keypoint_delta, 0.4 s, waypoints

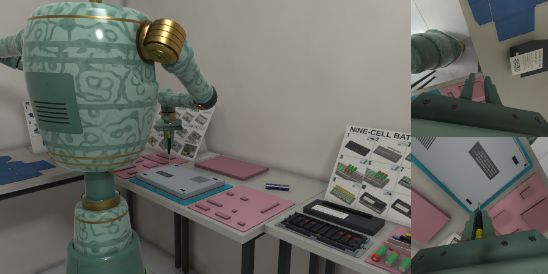R -159 386 1494, 1 100 0, -96 1 -27, 14. L -585 307 1503, 0 100 1, -25 -1 97, 22. Base. Camera 506, 0 22 97, 100 -1 0

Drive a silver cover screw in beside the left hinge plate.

R501500499476500512528500492 L500499500501501500501501500 B500500500
